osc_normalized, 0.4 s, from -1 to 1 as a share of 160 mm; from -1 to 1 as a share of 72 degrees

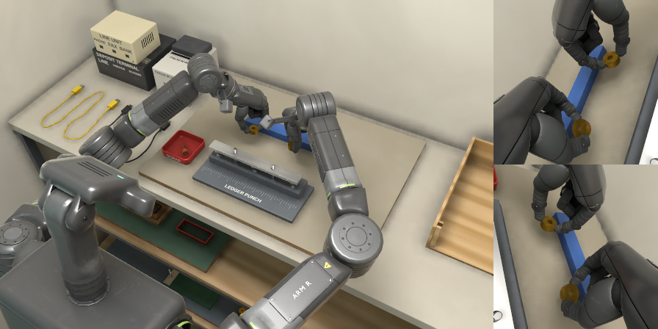R 656 -45 960, 0 0 -100, 70 72 0, 11, tips 15 27 124, 16 62 126, 7 44 66, -10 41 58, -21 40 53. L 657 70 960, 0 0 -100, -78 63 0, 10, tips 15 -28 124, 15 -63 125, 6 -44 66, -10 -40 59, -21 -40 53. Base. Camera -140 -474 1876, 55 40 -74, 53 -84 -6

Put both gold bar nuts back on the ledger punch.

[-0.403, 0.016, 0.218, 0.000, 0.000, 0.000, 1.00, 0.000, 0.000, 0.000, 0.000, 0.000, 0.000, 0.000, 0.000, -0.017, -0.003, 0.005, -0.008, -0.001, 0.003, -0.007, -0.409, -0.026, 0.214, 0.000, 0.000, 0.000, 1.00, 0.000, 0.000, 0.000, 0.000, 0.000, 0.000, 0.001, -0.004, -0.016, 0.000, -0.003, -0.006, -0.003, -0.002, -0.006, 0.000, 0.000, 0.000]
